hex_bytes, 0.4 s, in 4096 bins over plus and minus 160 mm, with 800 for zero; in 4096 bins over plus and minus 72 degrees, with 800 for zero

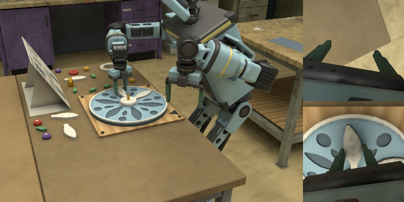R -148 781 1642, 0 100 1, 81 0 59, 44. L 125 593 1152, 0 100 0, 92 0 -38, 110. Base. Camera 835, 1 46 89, 100 -1 0

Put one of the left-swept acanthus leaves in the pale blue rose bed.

8007FF865800800800A4C800800800800800800000800800800
